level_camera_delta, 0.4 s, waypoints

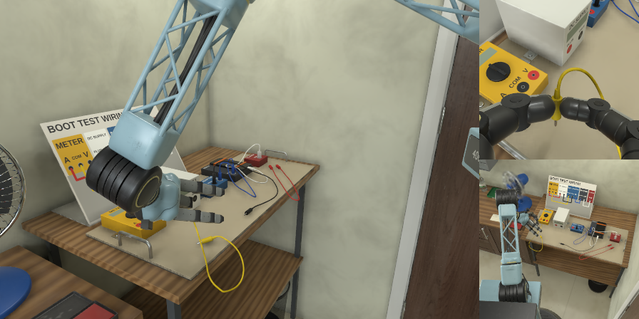R -172 342 685, 0 58 82, 100 1 0, 4, tips 0 -16 159, 30 126 156, 0 11 160, -30 125 157. Base. Camera 452, 0 32 95, 100 0 0

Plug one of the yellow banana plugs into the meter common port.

R487501515531453508496t500516490i500500500m500477485r500500500 B500500500
